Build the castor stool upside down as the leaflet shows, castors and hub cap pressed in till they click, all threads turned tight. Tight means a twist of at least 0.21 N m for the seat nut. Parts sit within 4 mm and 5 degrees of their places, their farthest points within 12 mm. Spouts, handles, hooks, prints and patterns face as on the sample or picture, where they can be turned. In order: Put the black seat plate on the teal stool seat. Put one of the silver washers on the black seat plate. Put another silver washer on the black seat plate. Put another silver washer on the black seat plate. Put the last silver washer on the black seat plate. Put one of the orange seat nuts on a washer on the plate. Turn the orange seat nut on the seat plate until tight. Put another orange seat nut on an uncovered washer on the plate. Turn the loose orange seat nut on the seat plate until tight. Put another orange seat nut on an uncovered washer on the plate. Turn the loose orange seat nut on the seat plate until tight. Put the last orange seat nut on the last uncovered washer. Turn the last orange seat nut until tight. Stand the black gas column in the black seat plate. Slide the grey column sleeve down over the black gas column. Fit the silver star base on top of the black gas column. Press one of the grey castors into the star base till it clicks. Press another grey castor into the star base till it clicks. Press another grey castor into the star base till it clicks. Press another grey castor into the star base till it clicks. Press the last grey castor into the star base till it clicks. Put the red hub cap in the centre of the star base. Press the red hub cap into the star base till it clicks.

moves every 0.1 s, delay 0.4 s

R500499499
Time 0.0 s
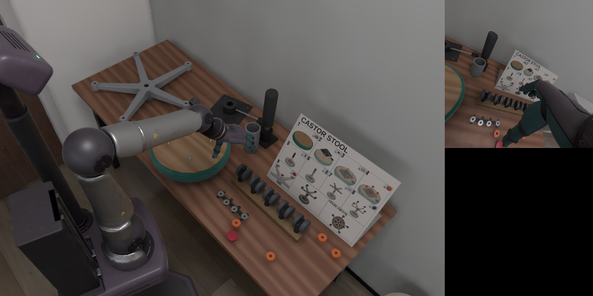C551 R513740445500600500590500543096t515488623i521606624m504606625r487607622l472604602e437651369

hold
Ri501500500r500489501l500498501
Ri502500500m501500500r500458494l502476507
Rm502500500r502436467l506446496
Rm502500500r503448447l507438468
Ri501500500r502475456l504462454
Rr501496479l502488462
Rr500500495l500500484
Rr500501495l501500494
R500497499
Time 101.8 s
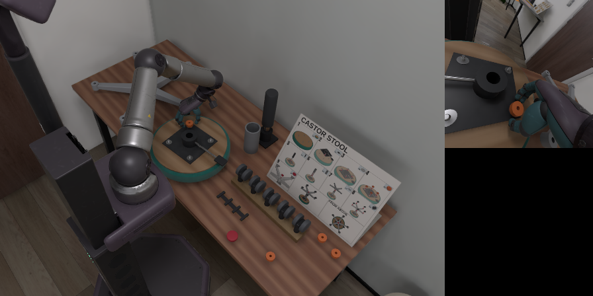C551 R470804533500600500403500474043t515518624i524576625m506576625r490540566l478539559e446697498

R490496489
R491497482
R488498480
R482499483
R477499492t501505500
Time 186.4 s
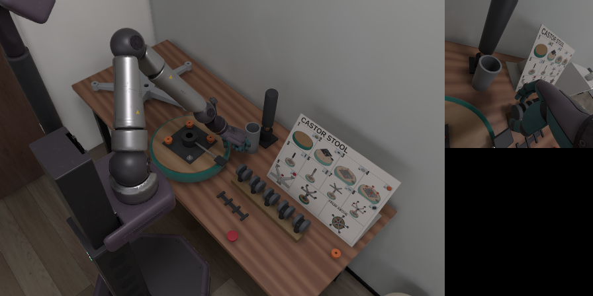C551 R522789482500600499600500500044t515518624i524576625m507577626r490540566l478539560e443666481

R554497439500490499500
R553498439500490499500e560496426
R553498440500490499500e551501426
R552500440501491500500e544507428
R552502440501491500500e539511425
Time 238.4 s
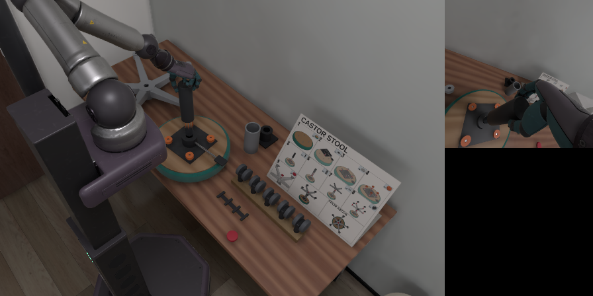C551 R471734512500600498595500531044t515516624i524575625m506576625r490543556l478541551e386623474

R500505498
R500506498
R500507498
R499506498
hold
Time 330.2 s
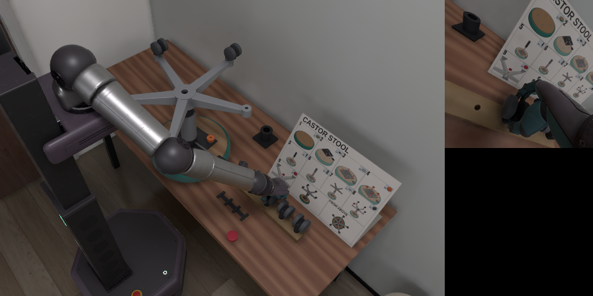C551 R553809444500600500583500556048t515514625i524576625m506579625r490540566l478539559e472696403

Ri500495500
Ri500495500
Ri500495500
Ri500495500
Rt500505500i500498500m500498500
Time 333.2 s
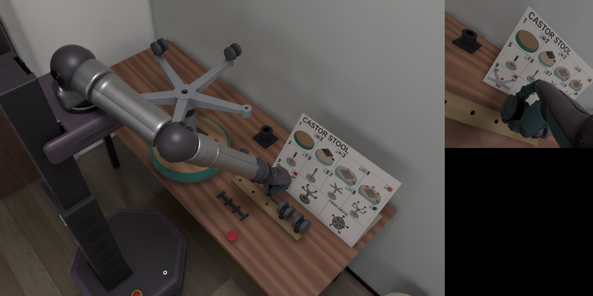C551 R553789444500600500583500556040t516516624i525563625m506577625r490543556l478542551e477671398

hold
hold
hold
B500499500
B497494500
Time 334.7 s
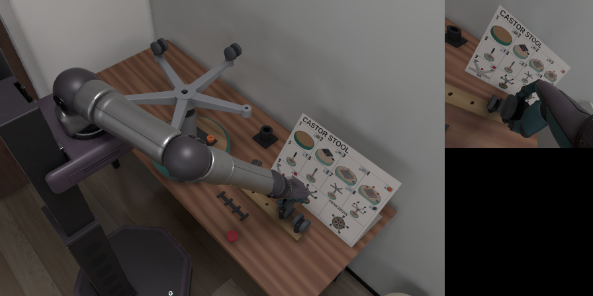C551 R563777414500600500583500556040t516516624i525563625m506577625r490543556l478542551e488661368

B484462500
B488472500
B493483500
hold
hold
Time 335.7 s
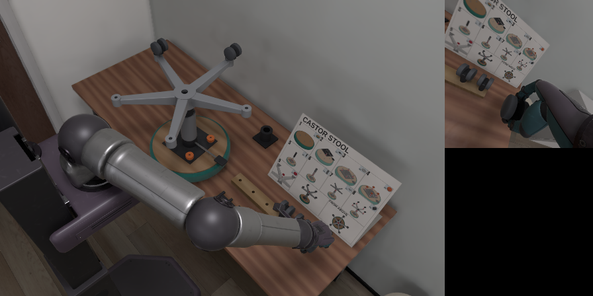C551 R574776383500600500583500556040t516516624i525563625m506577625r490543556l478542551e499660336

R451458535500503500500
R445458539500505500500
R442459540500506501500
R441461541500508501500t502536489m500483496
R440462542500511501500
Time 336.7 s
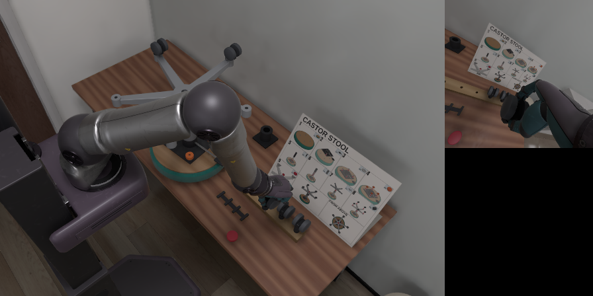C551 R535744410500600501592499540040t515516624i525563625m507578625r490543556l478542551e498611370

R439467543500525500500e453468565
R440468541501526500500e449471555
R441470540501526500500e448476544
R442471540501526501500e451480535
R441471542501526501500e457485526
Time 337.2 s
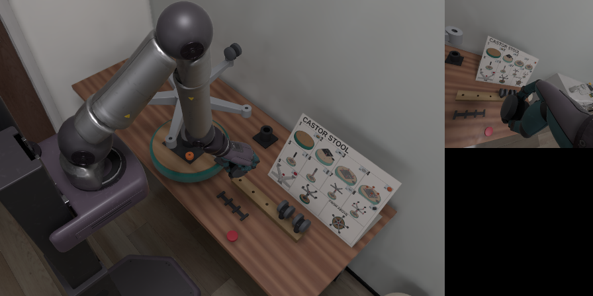C551 R510729428501600502600499509040t515516624i525563625m507578625r490543556l478542551e483594400

R439471544501527501500t504536489m499482495e466490520
R438471545501527501500
R436471545501527501500
R435472546501525501500
R434473547501523501500
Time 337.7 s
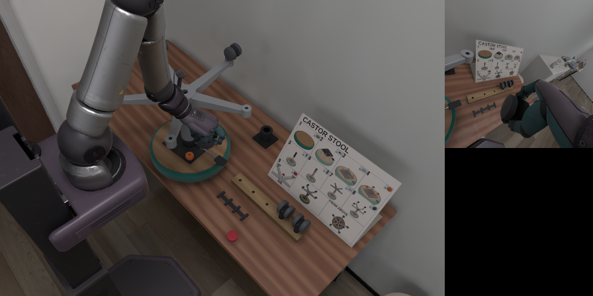C551 R485717445503600503595498470040t515516624i525563625m507578625r490543556l478542551e463585414

R434475547501521502500
R435477548501519501500
R435479548501517501500
R435482548501514501500t505536489
R435485547501512501500
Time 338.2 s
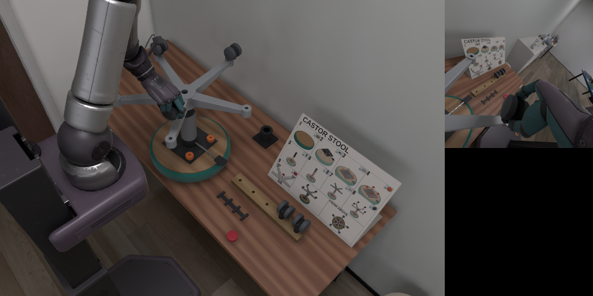C551 R460706462504600503581498441040t515516624i525563625m507578625r490543556l478542551e455587424

R434492547501509501500
R435500546501507500500
R441514542501505500500
R449528535
R464537524501502500500
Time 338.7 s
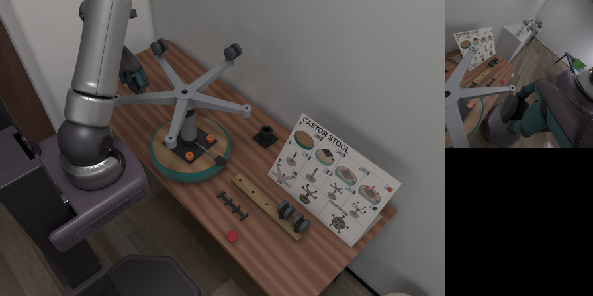C551 R432699482504600502567499425040t516516624i525563625m507577625r490543556l478542551e448595441

R479539513
R491534505
R497526500
R499516499
hold
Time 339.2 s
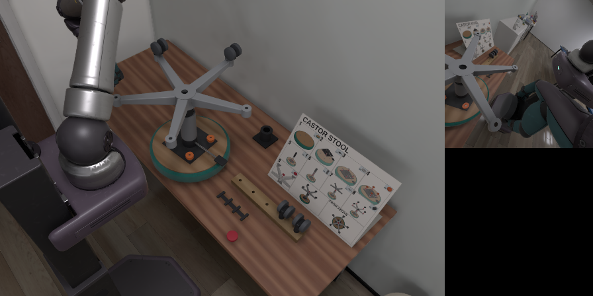C551 R411712496505600502562499422040t516516624i525563625m507577625r490543556l478542551e437611458

hold
hold
hold
hold
R500499498
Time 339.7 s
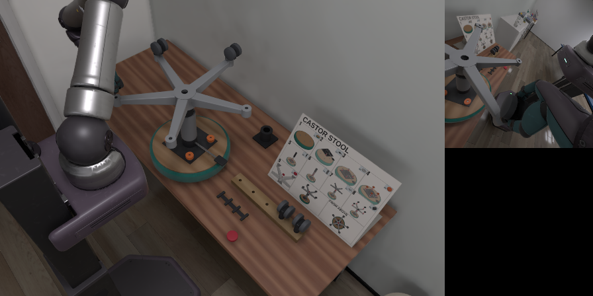C551 R411718497505600503563499422040t516516624i525563625m507577625r490543556l478542551e436616461

R501499497
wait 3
R501497498498500501500
R503496497497500502500
R504495497497500503500
R504495497497500502500
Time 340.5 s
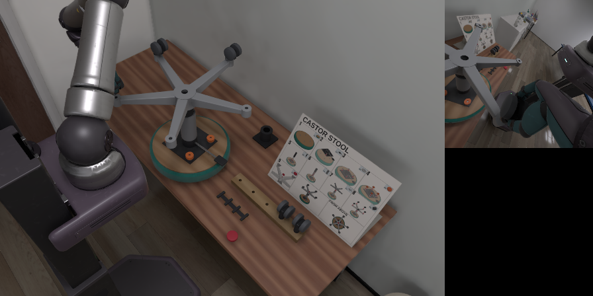C551 R411718496505600503563499422040t516516624i525563625m507577625r490543556l478542551e437616461

hold
R501497498
hold
hold
R500503498500500501500
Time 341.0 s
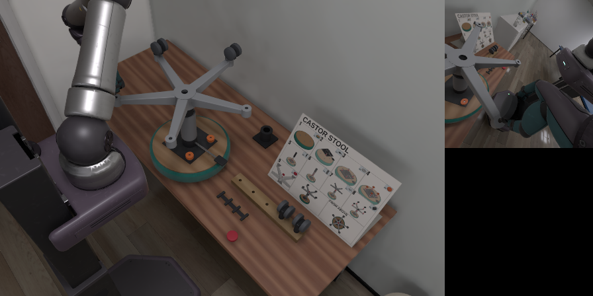C551 R413716496502600499563498422040t516516624i525563625m507577625r490543556l478542551e438616461

R500508498
R499511498
R499511499
R499509499
R500508498
R500507498
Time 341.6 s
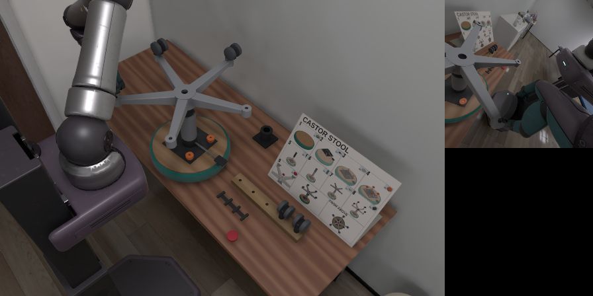C551 R413718495501600498563498422040t516516624i525563625m507577625r490543556l478542551e439617461

R500506498
R500504499
hold
Rt502537489m499483494
R500499498
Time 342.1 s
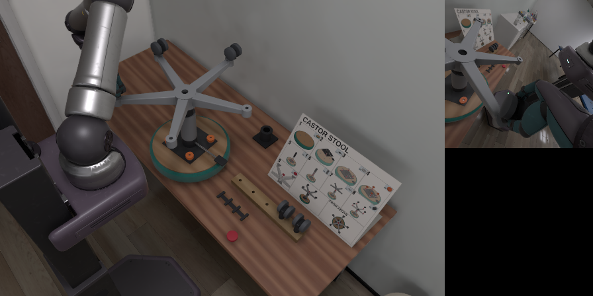C551 R412722496501600498563498422040t517516624i525563625m507577625r490543556l478542551e438619463

hold
hold
R500503498
R499508498
R496512498500499498500
R493513497500499496500e485510507
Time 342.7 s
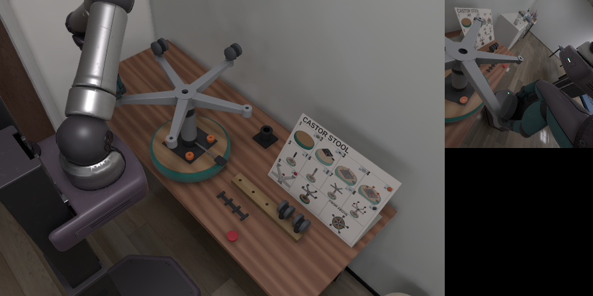C551 R412723496501600498563498422039t516516624i525563625m507577625r490543556l478542551e438620463

R490513497501500495500
R490513497501500495500
R492514497501500496500
R495515497501500497500
R497517497
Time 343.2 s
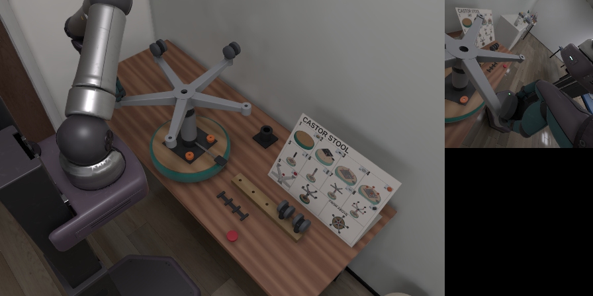C551 R411727495505600499563496422039t516516624i525563625m507577625r490543556l478542551e435622465

R498519498
R498518498499500500500
hold
hold
hold
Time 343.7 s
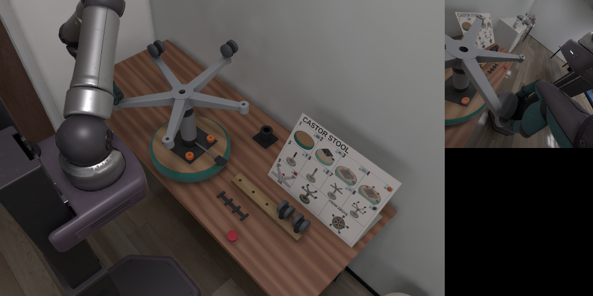C551 R409730495509600501563495422039t516516624i525563625m507577624r490543556l478542551e431625466

hold
R502504497499500502500
R505498498498500504500
R509492499498500506500
R511486499498500506500
R511483499499500505500
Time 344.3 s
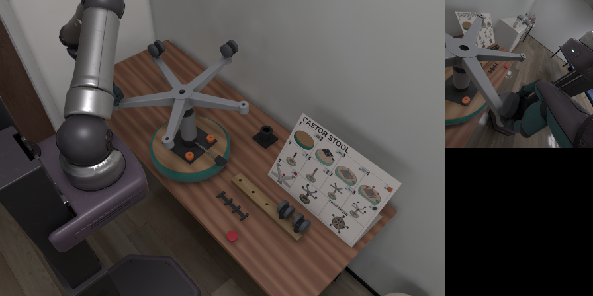C551 R409732495509600501563495422038t516517624i526564625m507576624r490543556l478542551e431626467

R508482499499500504500i496482494m499485496
R504484499
R501486499
hold
R498493497i496480493m498483495
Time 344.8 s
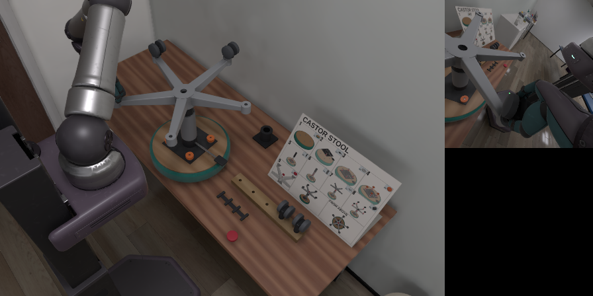C551 R412727496502600499563498422038t514517624i525564625m507576624r490543556l478542551e437622464

hold
R497495497
hold
hold
R498499496
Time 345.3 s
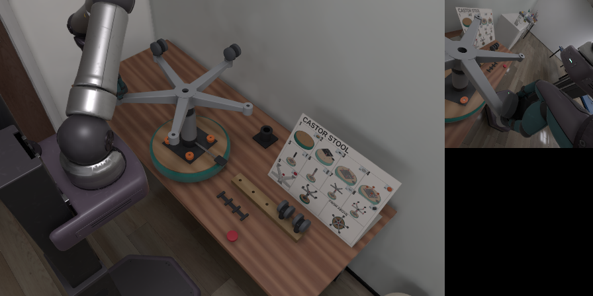C551 R413724496501600498563498423039t515517624i525565626m507577625r490543556l478542551e438620463

R499502494500500500500
R500505492500499500500
R501506493
R502504495
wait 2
R501500498
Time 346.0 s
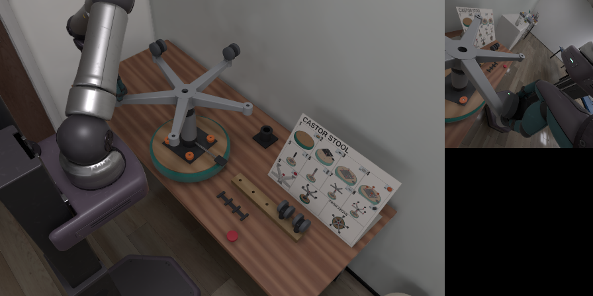C551 R413726494501600498564497423038t514517624i525564626m506577625r490543556l478542551e438620463

Rt506535489m499482494
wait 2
R500499498
R500499498500500500500t505528493i497486495m500487496
Rt502510499i499495499m500495499
Rt500499500i500501500m500501500
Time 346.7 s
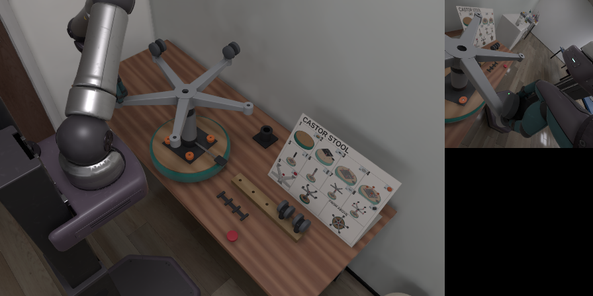C551 R414726494501600498564498423039t514517624i525564626m506577625r490543556l478542551e439620463

Rt500497500i500503500m500503500
Rt500496500i500505500m500505500
Rt501488500i501525499m500516500r500498504l500498504
Rt501490500i499521499m500513500l500499503
Rt501495500i499515499m500505500r500498507l501498506
Rt501501500i499503500m500496500r500500504
Rr500500503l500500503
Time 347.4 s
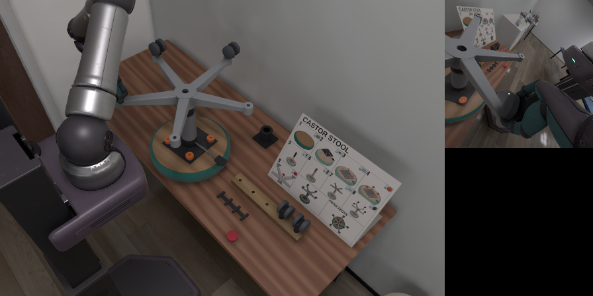C551 R414726494501600498564498423053t514510624i525573626m507584625r490543556l478541552e439620463

Rt500502500r500500502l500500502
Rt500501500r500500502l500500502
Rr500500502
Rr500500502
hold
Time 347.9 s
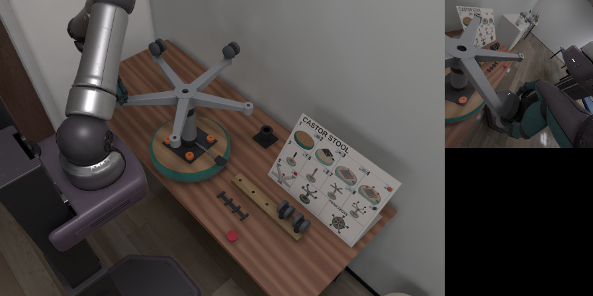C551 R414726494501600498564498423066t515506624i524587626m507587626r490541564l478539558e439620464

Rr500499501
hold
R500495498
R500487498
R500477498
R500469499
R504463497
R511460493500499500500e506473481
R526465487e513470476
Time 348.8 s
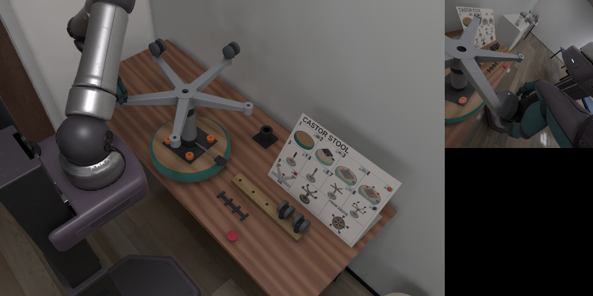C551 R414724494501600498564498423066t515507624i524587626m507587626r490540566l479539559e439618462

R543474479500498500500
R558488472500497500500
R567499468500495500500
R570508467500493500500
R570514467500490500500
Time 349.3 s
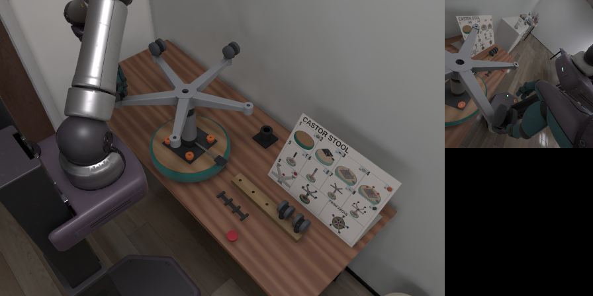C551 R419709492501600498565498424066t515507624i524587626m507587626r490540566l479539559e444607454

R570518467500487500500
R569521466500484500500
R569523466500481500500
R568525467500478499500
R568526467500476499500
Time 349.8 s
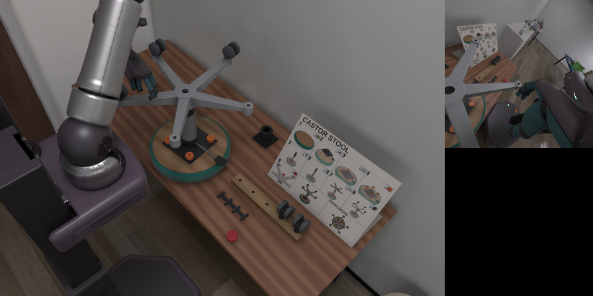C551 R451712478501600499574499432066t515507624i524587626m507587626r490540566l479539559e458599441

R567527468500473500500
R568528468500471500500
R567529468501470500500
R566530468501469500500
R565531468501469500500
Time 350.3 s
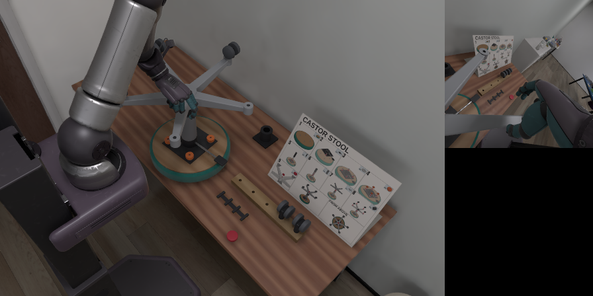C551 R478722467501600499590498456066t515507624i524587626m507587626r490540566l479539559e468597431

R565532469500470500500
R564534468500471500500
R564536469500472500500e552534458
R564539469501474500500e554540449
R563541470501477500500e551546444
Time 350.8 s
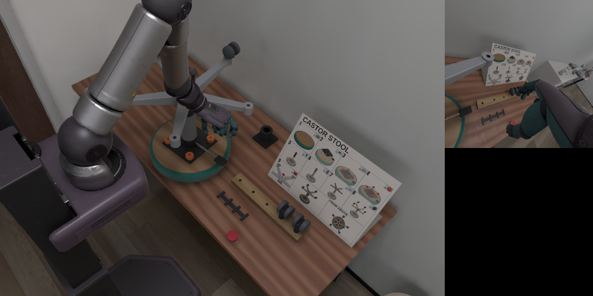C551 R507735455501600500600499499066t515507624i524587626m507587626r490540566l479539559e481601422

R562543471501481499500e545551444
R560546473501484499500
R558549474501487499500
R554554476501489499500
R550559478501492499500
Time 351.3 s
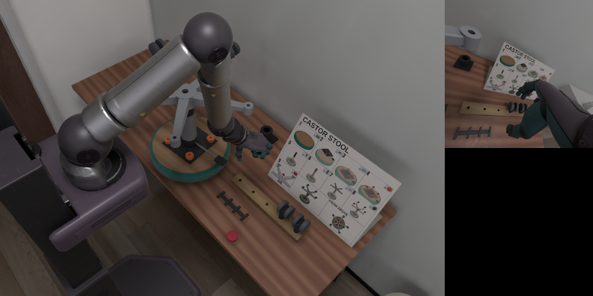C551 R534751442499600499593501537066t515507624i524587626m507587626r490540566l479539559e503617403

R541562482501495499500
R532561486501497499500
R521555491
R512546496
R505535499500500499500
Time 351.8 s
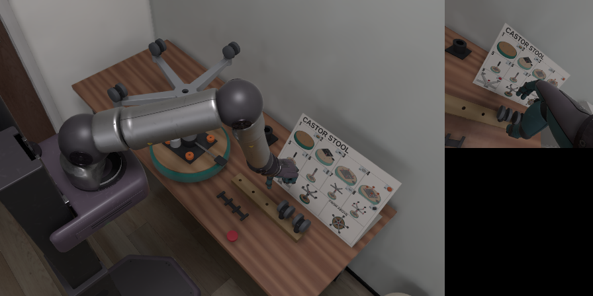C551 R558774432499600499585501553066t515507624i524587626m507587626r490540566l479539559e515645385

R502526500
R500516500
R499508500
R500502500
hold
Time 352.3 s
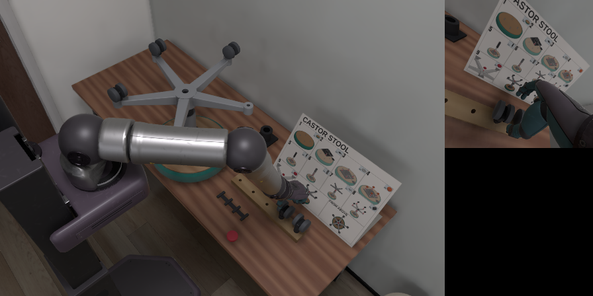C551 R565795429500600500583501555066t515507624i524587626m507587626r490540566l479539559e516666381

hold
hold
hold
hold
R498499501
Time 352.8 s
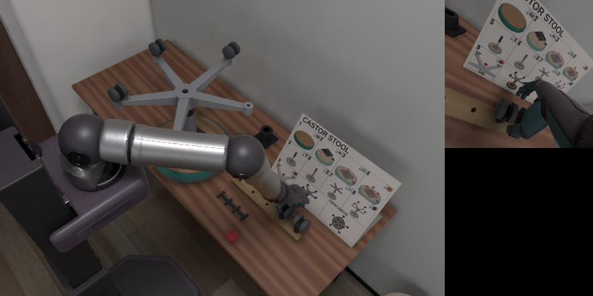C551 R565798429500600500583500555066t515507624i524587626m507587626r490540566l479539559e516668381

hold
hold
R499499501
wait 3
R499506500
R499514500
R499522500
R500524500
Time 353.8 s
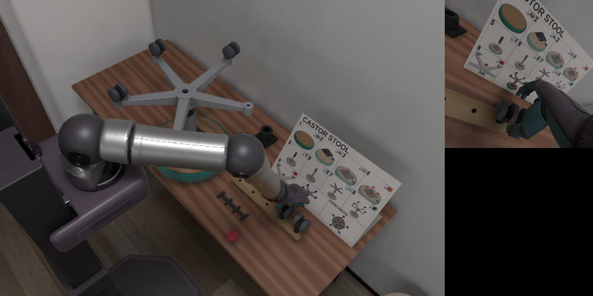C551 R565798430500600500583500555066t515507624i524587626m507587626r490540566l479539559e516668382

R499523500
R498518500
R498511500
hold
hold
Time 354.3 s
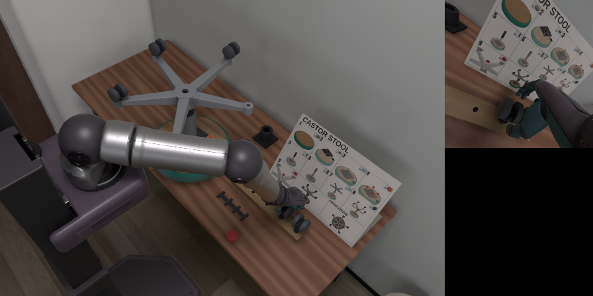C551 R565806430500600499583500555066t515507624i524587626m507587626r490540566l479539559e515677382

hold
Rt500505500i500496500m500495500
hold
Rt500505500i500496500m500495500
Rt500505500i500496500m500495500
Rt500504500i500495500m500495500
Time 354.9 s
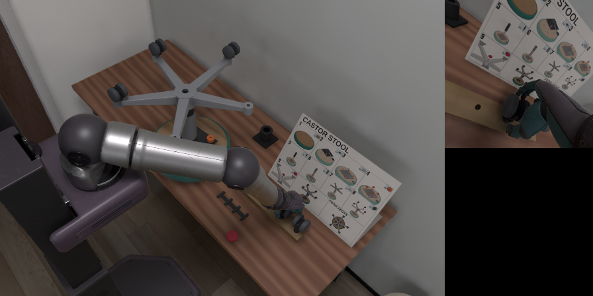C551 R565809430500600500583500555064t515507624i524586626m507586626r490540566l479539559e514680382

Rt500504500i500495500m500495500
Rt500504500i500495500m500499500
Rt500499500i500495500
Ri500494500
Ri500494500
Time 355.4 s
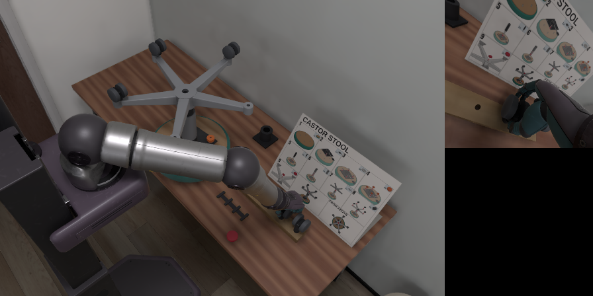C551 R565809430500600500583500555051t515514624i524580626m507579626r490540566l479539559e514680382

Ri500494500
Ri500494500
Ri500494500
Rt500507500i499496499m500496499
Rt501521497i498491497m499489497r500500498l500500498
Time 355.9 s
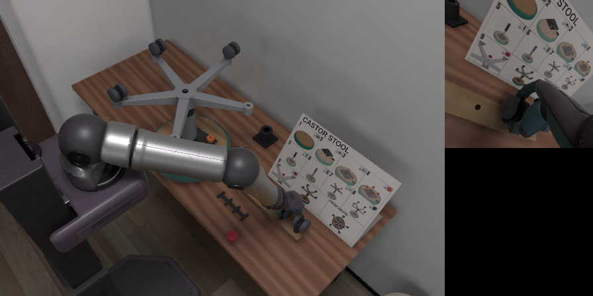C551 R565809430500600500583500555047t515513624i524571626m507579626r490540566l479539559e514680382

Rt503533492i498487495m499483495r500500497
Rt503535490i498485495m499482495l501500497
R500495500t503536489i498484494m499480494r500500497
R500490500t502532491i498485495m500481495r500500497l501501498
R500483500t501525495i499488497m500485497r500500497l501501498
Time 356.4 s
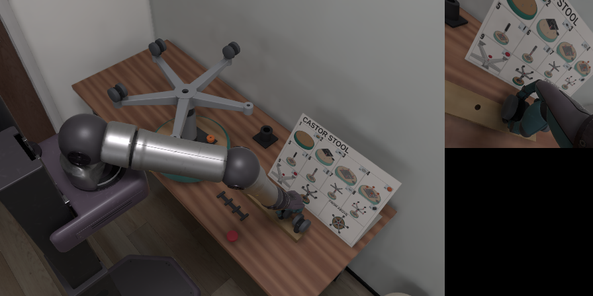C551 R565809430500600500583500555041t515516624i523565625m506578625r490540565l478539558e514680382

R499479500m500485496r500500497l500500498
R499479500t500525494i499489497r500500497l500500498
R499482500l500500498
Rt500526494r500501498l500501498
R499494500t501528493i499489496l500501498
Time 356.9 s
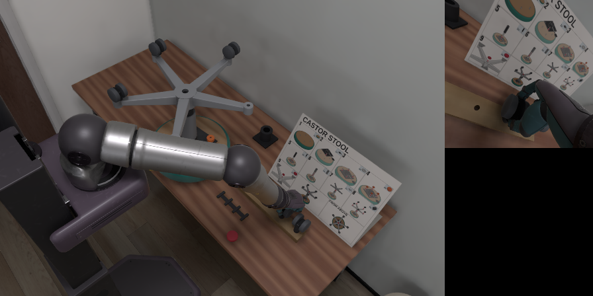C551 R565805430500600500583500555040t515516625i523565625m506577626r490540560l479540554e515676382

Rt501531492i499487496m499483495r499501499
Rt502535490i498485495m499481494r499501499l500501499
Rt502536489
Rr500501499
R499495499r500502499
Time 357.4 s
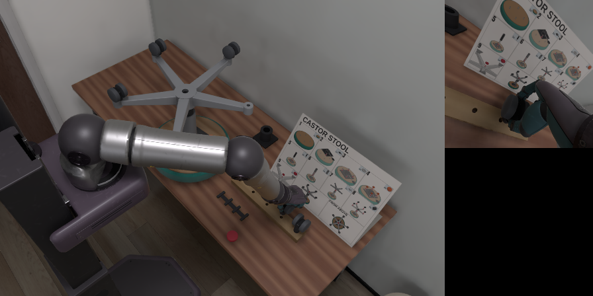C551 R565801430500600499583500555040t515516624i523564625m506577625r490541557l478541551e515671382

R499489499
R499483500
R498480500
R494476501
R488468502500501500500
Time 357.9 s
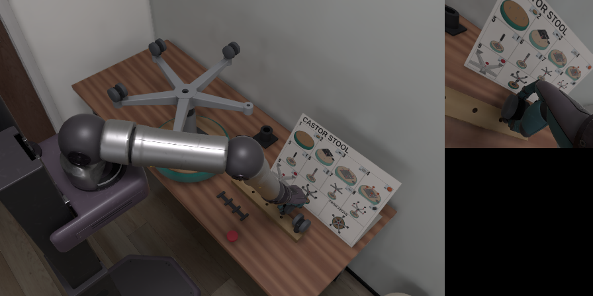C551 R565800430500600500583500555039t515517624i523565625m506577625r490542556l478542551e516670382

R478458505500502500500e499454506
R468448507500505500500e496443513
R460442509500508500500e491434521
R454439510500512500500e485430532
R450439511500517500500
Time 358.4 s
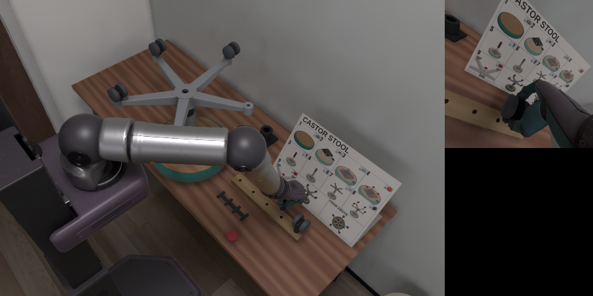C551 R563790430500600500584500555039t515517624i523565625m506577625r490543556l478542551e516657383

R448440511500523500500
R447441511499528500500t501535489m500480494
R446441511499533500500e456438555
R446442511499537500500e449442552
R445443511499540500500e445447544
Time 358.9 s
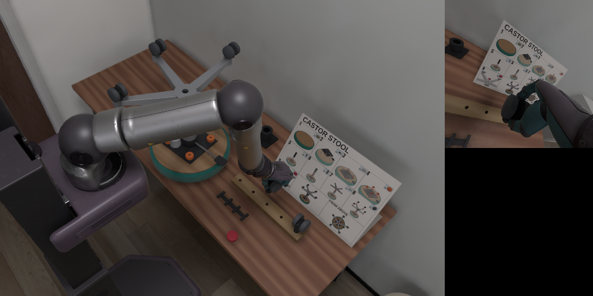C551 R545765434501600500592499540039t515517624i523565625m506577625r490543556l478542551e509628396

R444443512499541500500e444452533
R443444512499541500500e447458520
R441445512499539501500e452463508
R440446512499535501500
R439447513499530502500
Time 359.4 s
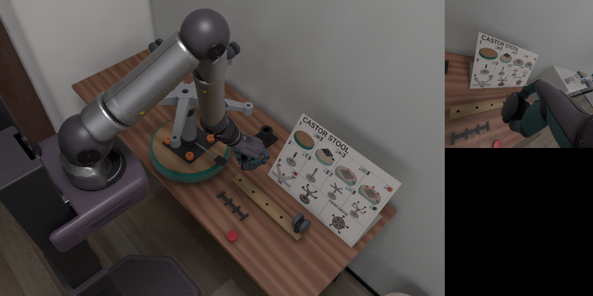C551 R523740439502600499599498490039t514517624i523565625m506577626r490543556l478542551e488603415

R439449514499526502500
R439452514500520502500
R438457514500515501500
R441467513500510501500
R448482512500506501500
